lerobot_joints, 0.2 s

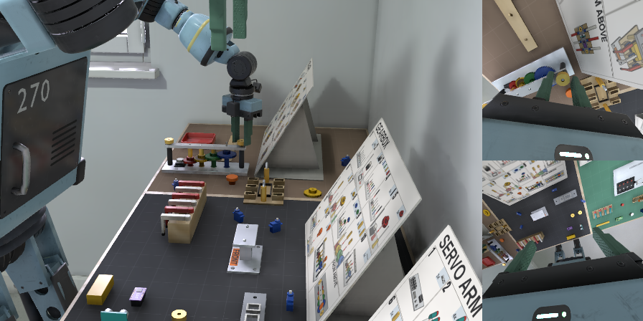R joints 115 14 -69 85 -78 115 -104, 430 -43 479, 0 0 -100, 0 -100 0, 110. L joints 29 95 -51 95 92 -56 62, 289 609 97, 0 0 -100, 87 -50 0, 34. Torso joints 503. Base. Camera 650 -871 600, -22 91 -35, 97 24 0
{"right_j1.pos": 114.8, "right_j2.pos": 13.9, "right_j3.pos": -69.3, "right_j4.pos": 84.9, "right_j5.pos": -77.8, "right_j6.pos": 114.5, "right_j7.pos": -103.9, "right_grip.pos": 100, "left_j1.pos": 29.0, "left_j2.pos": 94.7, "left_j3.pos": -51.4, "left_j4.pos": 94.9, "left_j5.pos": 92.1, "left_j6.pos": -56.5, "left_j7.pos": 61.6, "left_grip.pos": 30, "t1.pos": 503.1, "forward.pos": 0.0, "left.pos": 0.0, "turn_left.pos": 0.0}

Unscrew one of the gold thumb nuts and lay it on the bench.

{"right_j1.pos": 114.8, "right_j2.pos": 13.9, "right_j3.pos": -69.3, "right_j4.pos": 84.9, "right_j5.pos": -77.8, "right_j6.pos": 114.5, "right_j7.pos": -103.9, "right_grip.pos": 100, "left_j1.pos": 28.7, "left_j2.pos": 94.6, "left_j3.pos": -51.1, "left_j4.pos": 94.8, "left_j5.pos": 92.1, "left_j6.pos": -56.8, "left_j7.pos": 35.1, "left_grip.pos": 30, "t1.pos": 503.0, "forward.pos": 0.0, "left.pos": 0.0, "turn_left.pos": 0.0}
